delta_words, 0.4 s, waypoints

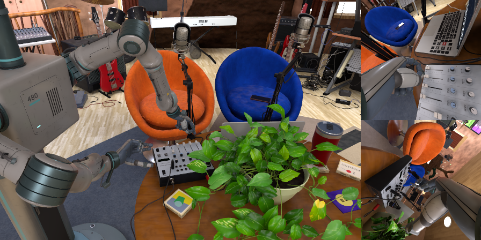R -118 631 755, 98 18 11, -12 3 99, 93, tips 15 -10 122, 24 104 119, 6 105 123, -8 31 78, -18 32 70. L 22 696 973, 1 97 -26, -62 -20 -76, 0, tips 32 -78 95, 29 -110 115, 6 -29 74, -8 -26 69, -19 -29 64. Camera 797, 0 53 85, 100 0 0

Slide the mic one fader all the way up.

R right 0 tipaway 0t500500500i500500500m500500500r500500500l500500501 L right 6 down 11 away 11 ccw 6 tipright 1t500500500i500500500m500500500r500500500l500500500
